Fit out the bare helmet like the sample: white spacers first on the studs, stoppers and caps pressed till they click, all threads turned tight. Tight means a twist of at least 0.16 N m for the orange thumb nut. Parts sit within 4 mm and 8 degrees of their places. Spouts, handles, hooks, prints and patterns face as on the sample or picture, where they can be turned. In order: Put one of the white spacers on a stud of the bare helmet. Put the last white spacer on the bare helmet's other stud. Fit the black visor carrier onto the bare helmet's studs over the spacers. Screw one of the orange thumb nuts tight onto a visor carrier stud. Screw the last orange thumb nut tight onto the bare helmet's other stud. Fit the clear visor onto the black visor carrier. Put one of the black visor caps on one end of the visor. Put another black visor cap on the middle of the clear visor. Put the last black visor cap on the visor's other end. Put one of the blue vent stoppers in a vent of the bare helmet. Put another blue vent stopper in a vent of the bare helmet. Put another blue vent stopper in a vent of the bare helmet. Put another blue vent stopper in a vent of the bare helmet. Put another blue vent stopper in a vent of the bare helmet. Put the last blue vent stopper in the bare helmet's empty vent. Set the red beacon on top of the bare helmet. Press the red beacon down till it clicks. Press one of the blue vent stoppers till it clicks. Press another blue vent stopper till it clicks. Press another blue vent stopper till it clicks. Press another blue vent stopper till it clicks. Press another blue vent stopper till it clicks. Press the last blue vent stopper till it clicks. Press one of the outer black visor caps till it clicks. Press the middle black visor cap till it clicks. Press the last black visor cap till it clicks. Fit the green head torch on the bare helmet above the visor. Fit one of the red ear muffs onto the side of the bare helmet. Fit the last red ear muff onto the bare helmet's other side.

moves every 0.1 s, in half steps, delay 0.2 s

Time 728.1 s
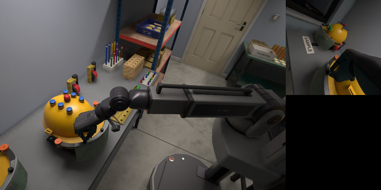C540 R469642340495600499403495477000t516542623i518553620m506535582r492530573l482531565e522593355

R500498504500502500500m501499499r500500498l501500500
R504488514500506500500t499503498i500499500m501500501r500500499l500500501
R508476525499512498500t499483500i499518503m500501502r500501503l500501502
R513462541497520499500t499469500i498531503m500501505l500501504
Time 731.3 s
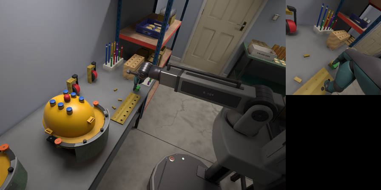C540 R518666469486599498512504599035t515510622i515584623m507536587r492532578l482533570e546612430

R529538569501530502500
R522526552501522502500
R514516536501514502500
R507510517500508500500
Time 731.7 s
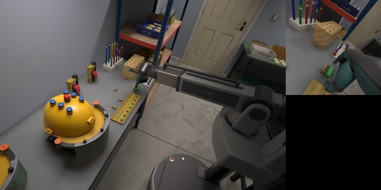C540 R524674484484599501534504594035t515510622i515584623m507536587r492532578l482533570e546619442

hold
hold
hold
R498500501
hold
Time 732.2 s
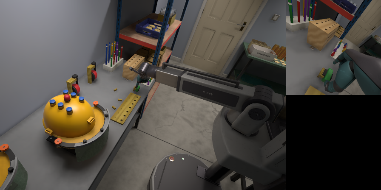C540 R525675486484599502537504593035t515510622i515584623m507536587r492532578l482533570e546620444

R497500499
hold
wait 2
R498512501
R498522501500498500500
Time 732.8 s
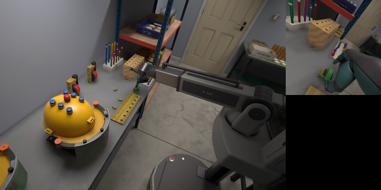C540 R525675486484599502537504593035t515510622i515584623m507536587r492532578l482533570e546620444

R500526500
R501528502
R499528503
R498522501
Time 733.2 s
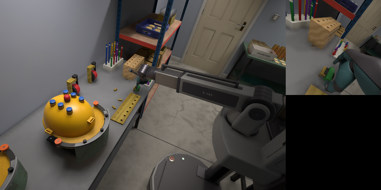C540 R525680486484599502536504593035t515510622i515584623m507536587r492532578l482533570e546624444

R500512500
R500504500
hold
hold
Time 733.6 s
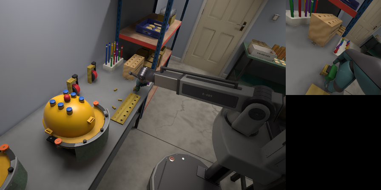C540 R525684486484599502536504593035t515510622i515584623m507536587r492532578l482533570e546627444

Rt500504500i500497500
Rt500507500i500494500
Rt500510500i500491500
Rt500509500i500490500
Ri500495500
Rt501494500i500499500
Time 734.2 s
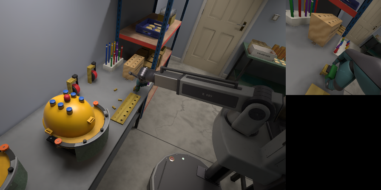C540 R525684486484599502536504593023t515518622i515575623m507536586r492532578l482533570e546627444

Rt501502498i501492499m500500499r500499499l501499500
Rt501512497i501484498m500498496r500499496l501499497
Rt501519496i502479496
Rm500498496r500499496l502499496
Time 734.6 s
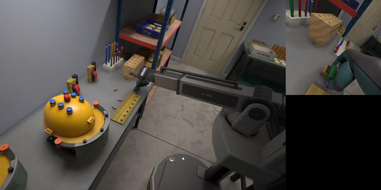C540 R525684486484599502536504593022t515517622i515572623m507536585r492531577l482532569e546627444

Rt501521495i503478495m500498496r500499496l502500496
Rm500498496r500499496l502500496
Rm500499496r500499496l501499496
Rm500499496r500499496l500499496
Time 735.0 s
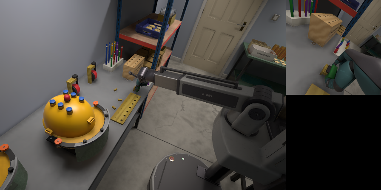C540 R525684486484599502536504593020t515517622i515572623m507533580r492530572l484531564e546627444

Rm500499496r500499496l500499496
Rm500499497l501499502
Rl501500503
Rl501500503
Rl501500503
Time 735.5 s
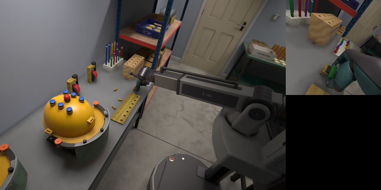C540 R525684486484599502536504593019t515518622i515572623m507532575r492529569l484530561e546627444

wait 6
R498488501
R498474501
R499466498
R497462495
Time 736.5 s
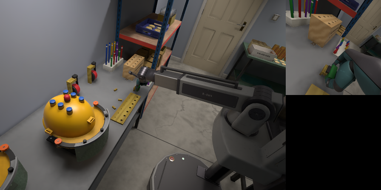C540 R525681486484599502536504593019t515518622i515572623m507532575r492529570l484529562e546625444

R491454477
R481444456
R474442432
R468444419
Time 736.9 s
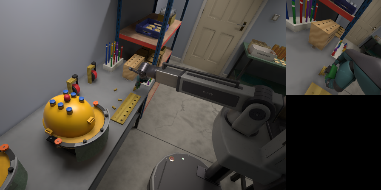C540 R523671481484599502536504593019t515517622i515572623m507532575r492529570l484529562e545616439

R466450411
R464454408
R463456406
R464460403499500498500
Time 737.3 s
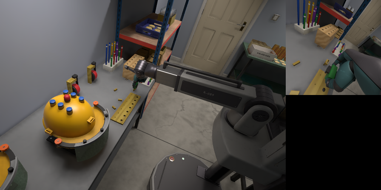C540 R516659461484599503536503593019t515517622i515572623m507532575r492529570l484529562e540606423

R464462403498500497500
R462462404496500498500
R462462404496500498500
R462464404495500496500
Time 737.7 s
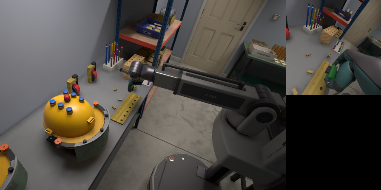C540 R508650440486599502536503593019t515517622i515572623m507532575r492529570l484529562e533599405

R462466404
R462468404496500498500
R462466404497500495500
R461468402
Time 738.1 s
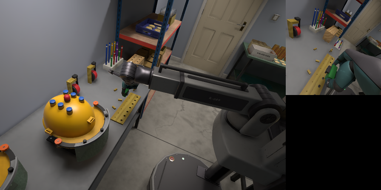C540 R501642418488599501537504593019t515517622i515572623m507532575r492529570l484529562e524592388

R459470403
R459472403497500499500
R458474402
R455476401
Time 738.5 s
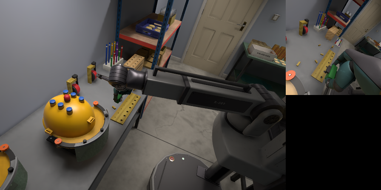C540 R492635396490599500537504593019t515517622i515571623m507532575r492529570l484529562e515586370

R452484403
R451492406
R451500413
R453506425
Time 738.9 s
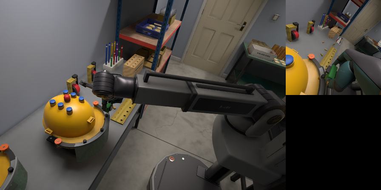C540 R482631374490600500537504593019t515517622i515571623m507532575r492529570l484529562e505582351

R464510447
R476508468
R488504488
hold
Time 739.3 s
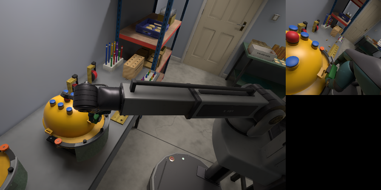C540 R474633361490600500537504593019t515517622i515571623m507532575r492529570l484529562e497584340

R499500503
hold
hold
R499502503
R499504505
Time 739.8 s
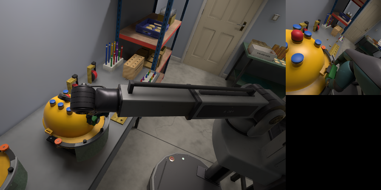C540 R474633360490599499537504593019t515517622i515571623m507532575r492529570l484529562e496584340

R499506505
R498506504500502500500
R498506504
R499508503
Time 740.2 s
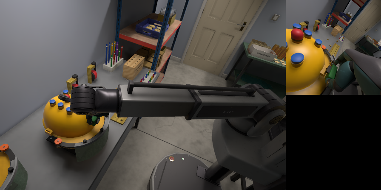C540 R474634361490599500537504593019t515517622i515571623m507532575r492529570l484529562e496585340

R499510503
R499510503
R499512503
R498514501
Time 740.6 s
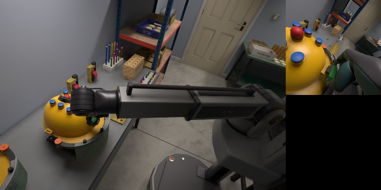C540 R474636361490599500538504593019t514518622i515572623m507532575r492529570l484529562e496587340

R498514501
R499514503
R498516504
R497516502
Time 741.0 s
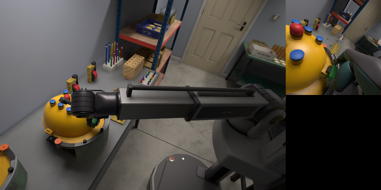C540 R474638361490599500538504593019t514518622i515571623m507532575r492529570l484529562e496588340

R499500503
hold
R497502502
hold
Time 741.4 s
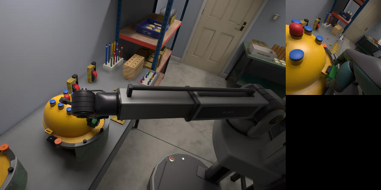C540 R474638361490599500538504593019t514517622i515571623m507532575r492529570l484529562e496588340

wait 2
Rt501516497i502484497r500500498l500500502
Rt501505499i501494499r500500499l500500501
Rt500499500i500501500r499500500l501500500
Rr499500500l501500500
Rt500499500r500500499
R499502503t500499500i500501500r500500499
Rt500497500i500502500
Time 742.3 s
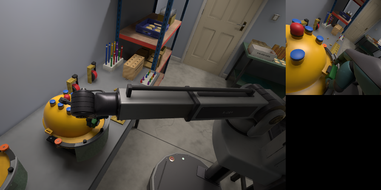C540 R474638361490599500538504593022t514516622i515574623m507532575r492529570l483529562e496588340

Rt501493500i500509500m500501503r500501502l500501502
Ri500509500m500502507r500501503l500501504
Rt501497500i500507500m500503509r499502505
Rt500501500m499503508r499501503l499502505
Ri500501500r499501503l499502505
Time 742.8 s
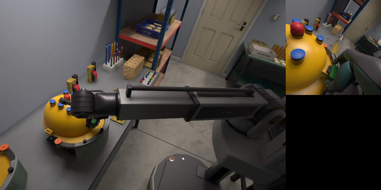C540 R473638361490599500538504593033t515509622i515582623m507533580r492530573l483530564e496588340

Rr500501503l500502504
Rm500501502
Rm500501501r500500501l500501502
hold
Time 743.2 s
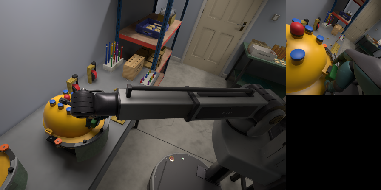C540 R473638361490599500538504593034t515511622i515584623m506536586r491532578l482532570e496588340

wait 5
R502488503
R500474504
R500472507498498501500
R499476514495498503500
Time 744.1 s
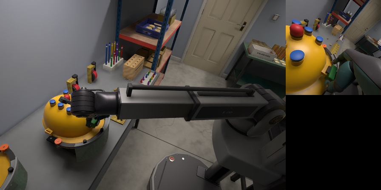C540 R474636361490599500538504593034t515511622i515584623m506536586r491532578l481532570e496586340

R502484531491498505500
R503496545490498506500
R504506542
R502510531
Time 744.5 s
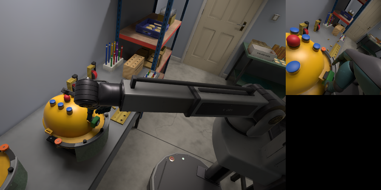C540 R474632367487599494536511593034t515511622i515584623m506536586r491532578l481532570e498582348

R501508518
hold
hold
hold
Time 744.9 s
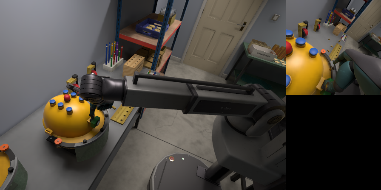C540 R474634371486599493536511593034t515511622i515584623m506536586r491532578l481532570e499583351

R499500503
R499504503
R499508503
R498510501
R498510501
R499514503t501499501
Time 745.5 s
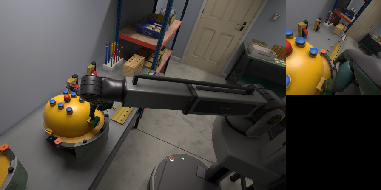C540 R474635371486599493536511593034t515511621i515584623m506536586r491532578l481532570e499584351

R499516503
R499518503
R498522501
R498526501
